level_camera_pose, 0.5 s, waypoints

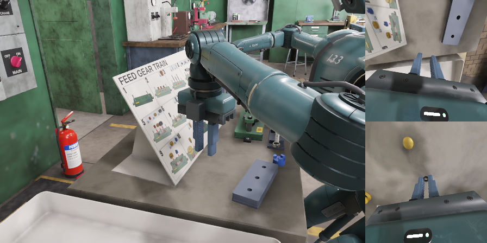R 168 386 1125, -1 100 0, 99 1 11, 12. L 43 287 535, 1 100 0, 78 -1 -63, 22. Base. Camera 1274, -1 39 92, 100 2 0
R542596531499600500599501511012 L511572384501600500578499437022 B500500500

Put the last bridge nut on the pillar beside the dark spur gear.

R553585517500600500568500574000
